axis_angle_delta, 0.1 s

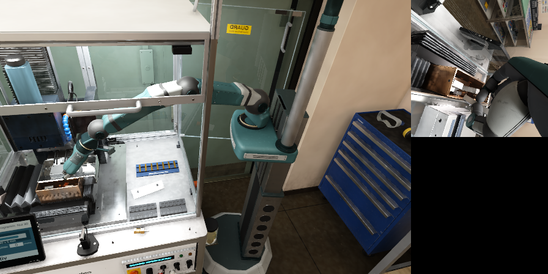R 806 286 1177, 50 -36 -79, 37 91 -18, 0, tips 18 36 107, 19 55 108, 6 45 62. Base. Camera 323 1013 1958, -4 -79 -62, -100 0 7

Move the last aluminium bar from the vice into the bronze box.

position: 0.0 0.6 0.0; rotation: -0.60 -0.20 0.78 13.5; thumb: 0.1 0.8 -0.5; index: 0.1 -0.6 -0.3; middle: 0.0 0.0 0.0
base: 0.0 0.0 0.0
